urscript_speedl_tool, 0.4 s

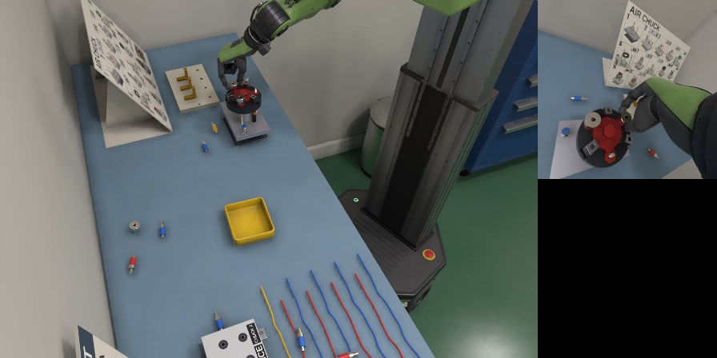R -94 779 1027, -1 100 -3, -98 0 21, 1, tips 3 35 124, 28 59 126, 6 45 69, -10 42 62. Base. Camera 927, 0 76 66, 100 -1 0

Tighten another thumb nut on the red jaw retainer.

speedl(in_tool([0.000, 0.000, 0.000, 0.00, 0.00, 0.00]), a=5)
rq_move(255)
set_thumb([0.015, -0.002, -0.004])
set_index([-0.016, 0.007, 0.000])
set_middle([0.000, 0.000, 0.000])
set_ring([0.000, 0.000, 0.000])
set_base([0.000, 0.000, 0.000])
